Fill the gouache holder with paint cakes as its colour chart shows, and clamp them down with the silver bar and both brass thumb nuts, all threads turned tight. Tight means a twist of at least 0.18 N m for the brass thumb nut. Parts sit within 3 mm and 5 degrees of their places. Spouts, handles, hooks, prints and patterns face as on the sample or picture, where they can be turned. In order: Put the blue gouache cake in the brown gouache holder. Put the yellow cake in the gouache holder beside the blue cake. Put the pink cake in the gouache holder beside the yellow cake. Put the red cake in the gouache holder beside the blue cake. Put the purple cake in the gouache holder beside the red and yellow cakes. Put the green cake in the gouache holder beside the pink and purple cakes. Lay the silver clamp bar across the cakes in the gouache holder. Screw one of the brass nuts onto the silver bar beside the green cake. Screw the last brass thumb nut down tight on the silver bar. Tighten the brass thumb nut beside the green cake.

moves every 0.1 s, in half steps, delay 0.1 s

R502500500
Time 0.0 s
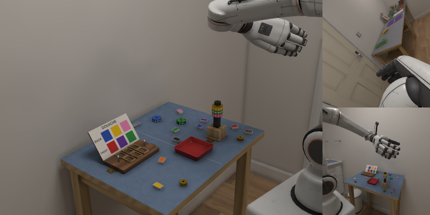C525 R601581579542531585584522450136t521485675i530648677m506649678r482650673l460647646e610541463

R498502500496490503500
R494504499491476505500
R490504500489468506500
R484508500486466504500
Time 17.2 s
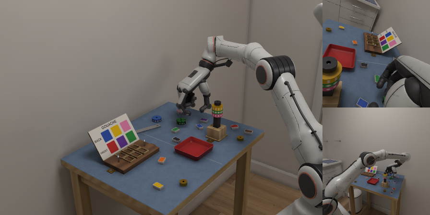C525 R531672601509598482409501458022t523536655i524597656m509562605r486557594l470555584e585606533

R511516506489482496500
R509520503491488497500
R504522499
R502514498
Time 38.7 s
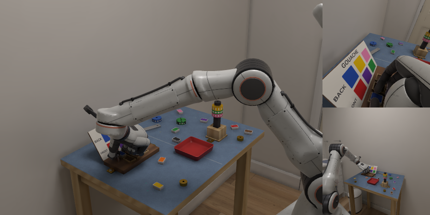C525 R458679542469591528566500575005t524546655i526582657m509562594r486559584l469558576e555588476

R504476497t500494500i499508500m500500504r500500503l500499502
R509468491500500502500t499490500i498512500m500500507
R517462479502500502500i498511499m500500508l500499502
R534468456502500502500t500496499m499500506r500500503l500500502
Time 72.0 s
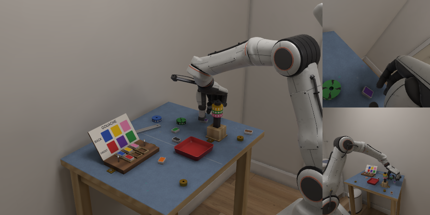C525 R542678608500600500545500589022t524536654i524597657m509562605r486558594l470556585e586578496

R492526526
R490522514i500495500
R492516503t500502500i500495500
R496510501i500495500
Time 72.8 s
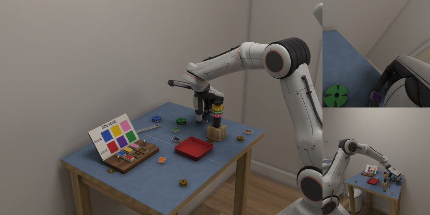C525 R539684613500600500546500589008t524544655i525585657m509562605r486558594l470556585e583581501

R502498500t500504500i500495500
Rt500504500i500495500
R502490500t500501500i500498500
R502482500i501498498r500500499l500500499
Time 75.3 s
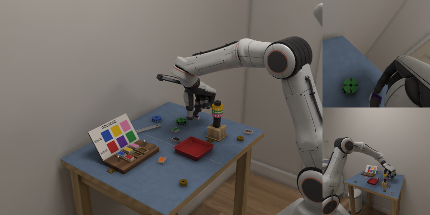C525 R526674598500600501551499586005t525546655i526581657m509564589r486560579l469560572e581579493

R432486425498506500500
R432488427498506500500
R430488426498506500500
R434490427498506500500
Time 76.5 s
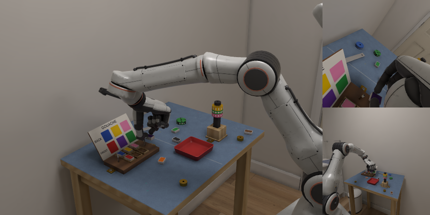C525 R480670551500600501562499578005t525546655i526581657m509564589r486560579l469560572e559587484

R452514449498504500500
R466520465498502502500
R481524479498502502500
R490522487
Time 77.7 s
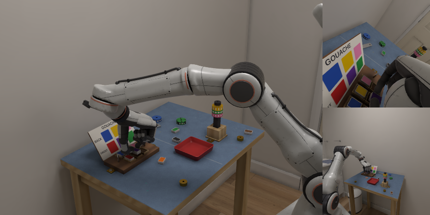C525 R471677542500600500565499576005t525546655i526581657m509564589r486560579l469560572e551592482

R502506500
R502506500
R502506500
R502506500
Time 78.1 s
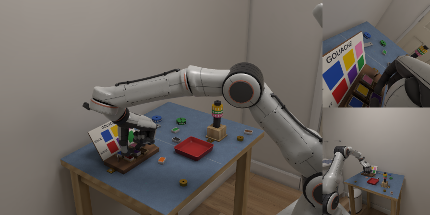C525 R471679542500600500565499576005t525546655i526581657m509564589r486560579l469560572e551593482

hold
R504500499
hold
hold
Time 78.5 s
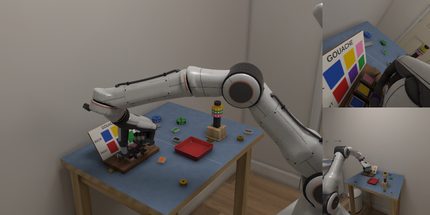C525 R471679542500600500565500576005t525546655i526581657m509564589r486560579l469560572e551593482

Rt500504498i501497498
R502496500t499500500i500500501
R502492500t500499500i500501500
R502486500t500498500i499502500
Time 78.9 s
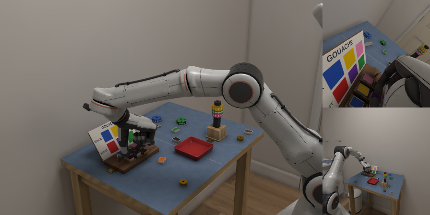C525 R471679542500600500565500576006t525546655i526581658m509564589r486560579l469560572e551593482

R502480500t500497500i499503499m500500501r500500501l500500501
R504478499t500493500i499510500m500499507r500496504l500500504
R505478503502486502500t499489499i498514499m500499508r500497509l501497507
R505480507503472506500t499492500m500500508r500499506l502495506
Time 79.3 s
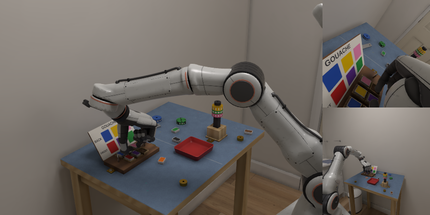C525 R471675542500600501561499579017t524538655i524591657m509563595r486557584l469558576e553591482

R510482513503466508500t499498500m500500508r500500504l501498506
R513488520505466507500m500499507r500500503l501499505
R516490528505466507500m500499505
R517494530503466508500m500499503r500500503
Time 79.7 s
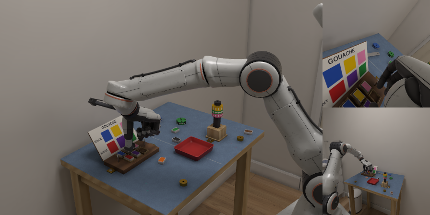C525 R473672547495600503539499592022t523536655i524597656m509562604r486557590l470555583e564583480

R521494535501466510500r500500503l500500501
R524496539501466510500r500500503l500500501
R529496544501466510500
R531498544501466508500
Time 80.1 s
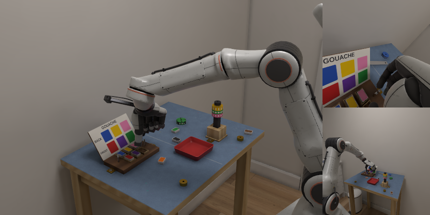C525 R477672555488599501514500599022t523536655i524597656m509562605r486557593l470555585e576577479

R533498548501466510500r500500501
R536498551501466510500
R540498553499468508500
R542500552499468508500
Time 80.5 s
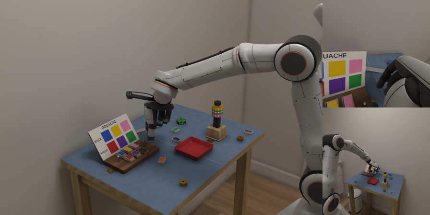C525 R484672566482598497488501599022t523536655i524597656m509562605r486557594l470555585e585574480

R542502550500470510500
R541500546499472508500
R541500544499474506500
R536500539497478507500
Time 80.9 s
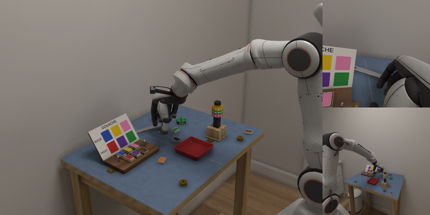C525 R492673576479597492466500594022t523536655i524597656m509562605r486557594l470555585e590573482

R536502535497480507500
R536502535499478506500
R538502535499478506500
R538502535497478507500
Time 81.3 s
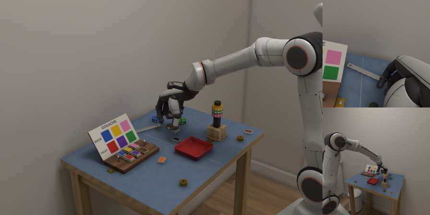C525 R500673583476596487451500587022t523536655i524597656m509562605r486557594l470555585e592574487

R540504535497476505500
R546506536497474505500
R546508534495472507500
R536512527495472507500
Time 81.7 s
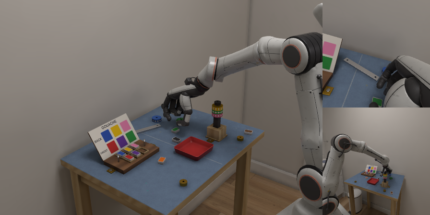C525 R509675591476595479435500576022t523536655i524597656m509562605r486557594l470555585e592577495

R523512517497478505500
R511506506498488502500
hold
hold
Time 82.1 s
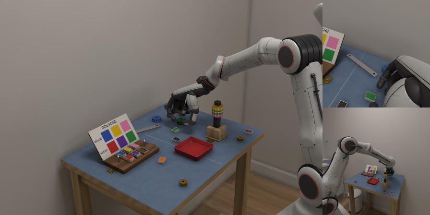C525 R512677593477594475427500568022t523536655i524597656m509562605r486557594l470555585e592579501

R490512500500502500500t500502500i500498500
R480526501500504500500t501505500i501495500
R481530497
R489524492i501495500
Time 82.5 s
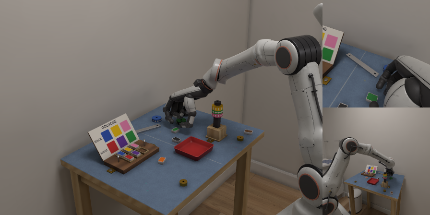C525 R509681593476594475428501570016t524540655i525593656m509562605r486557594l470555585e590580503

R495516493t500502500i500495500
R497510494i500495500
R499506496t500502500i500495500
R500500498t500503500i501495500
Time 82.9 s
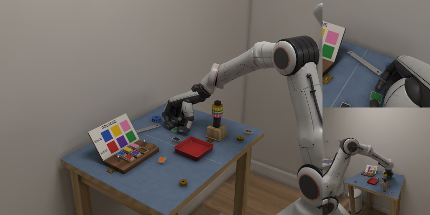C525 R508684592476594475428500570011t524542655i525587657m509562605r486557594l470555585e590580503

R500498500t500504500i501495500
Rt500504500i501495500
R500498500t500504500i500495500
R500496500t500504500i500495500
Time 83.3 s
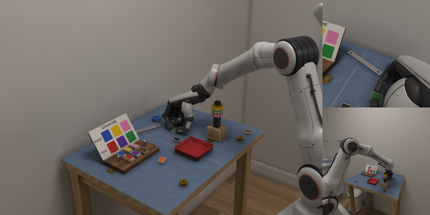C525 R508684592476594475428500570004t524546655i526582657m509562605r486557594l470555585e590581503

R500490500t500501499i500498499r500500499
R502482498t501503497i501497497m500500496r500501496l501501497
R502470498i501496497m500499495r500500496l501501496
R502464500t500505498r500500496
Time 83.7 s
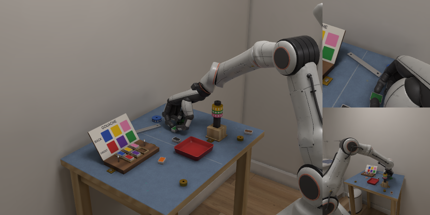C525 R508681592476594475428500570004t525546655i526581656m509562602r486558591l470556582e590580502

R502476500i500496499m500500495r500500496l500500496
Rm500500496r500500496
R500498498m500500496r499501497l500501497
Rt501504499m500501497r499501498l500501498
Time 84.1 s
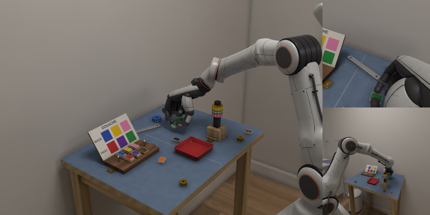C525 R508678592476594475428500570003t524546655i526582657m509561597r486557586l470557578e591579501

R502496498500502500500
R503494495500514500500
R503492491500528500500
R502492484502534500500r500501499
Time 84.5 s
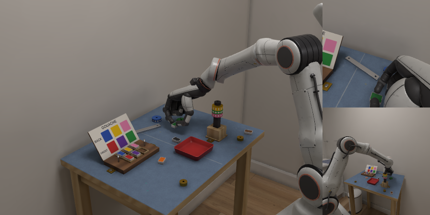C525 R508677592474594478436500577004t524546655i526581657m509562595r486558585l469557577e592578497

R499494478502536500500t500505498i501495498m500500499l501500499
R498494474502534500500t500506498i501494497m500501498r500502498l501501498
R498494472502534498500m500501497r500501497l500501497
R496494470500530498500t501507497i502493496m500501497r500501497
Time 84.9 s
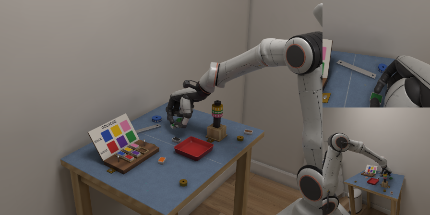C525 R507676587469594486459500591004t524546655i526581657m509563593r486559583l469558575e594574487

R494494473500526500500m500501497r500501497l500501498
R494496475502524498500t501508497
R494496473500522498500r499502498
R492496473500522500500
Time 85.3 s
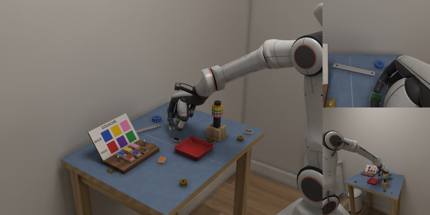C525 R505675581467594492477500597005t524546655i527581657m509564590r486561580l469559573e596572481

R492496477500522500500
R490496473500522498500
R487494468500524498500
R484494464500528500500
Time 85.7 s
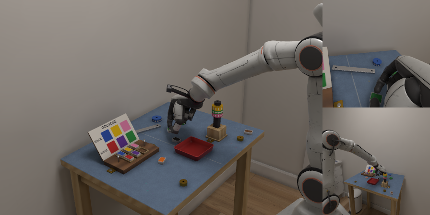C525 R502675575466594498494500600005t524546656i527581657m509564590r485561580l469559573e597571477

R482494460500532500500
R477494457500534500500
R471494454500536500500
R469496454500534498500
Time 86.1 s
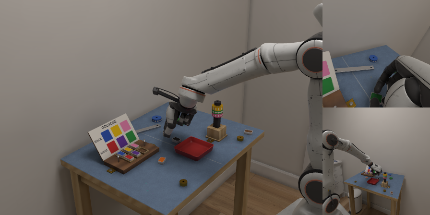C525 R497673567466594507519500598005t524546656i527581657m509564590r485561580l469559573e595571474

R464496451500534498500
R463498453500534500500
R457498454498536500500
R455502454498536500500
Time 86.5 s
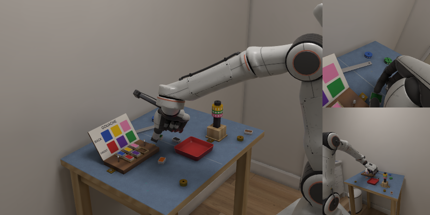C525 R488672557469594516544499590005t524546656i527581657m509564590r485561580l469559573e585573475

R453504458498534498500
R454508464498534498500
R461514471498530500500
R469518480498524500500
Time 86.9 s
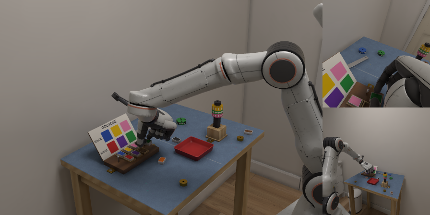C525 R479674550474594524566499575005t524546656i527581657m509564590r485561580l469559573e570579477

R484512490498514500500
hold
hold
Rt502506497i500495498m500500499l500500499
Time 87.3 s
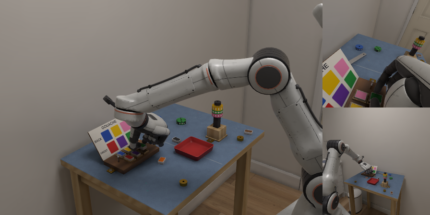C525 R477676548476594525570499571005t524546656i527581657m509564590r485561580l469559573e566582477

Rt501504498i499497499m500499501r500499501l501499501
R502502502m500499503r500499502l501499502
R502504502m500499504r500499503l501499503
R502506500i501496498r500499503
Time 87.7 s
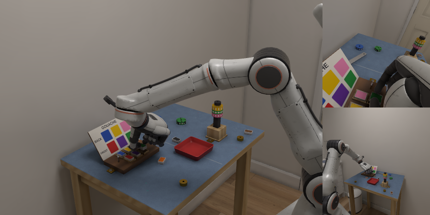C525 R477677549476594525570499571004t525546655i526581658m509563592r485560582l469558574e565582478

R502506500
R502506500m500500502l501499501
R504506499
R504506499
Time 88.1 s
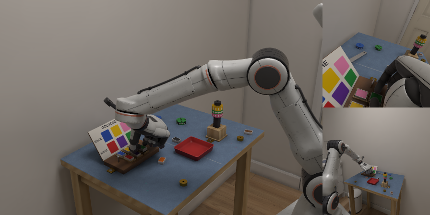C525 R477678549476594525570499571004t525546655i526581657m509563594r486559584l469557576e565582478

R502506500
hold
hold
R502498500t500503499i500497499
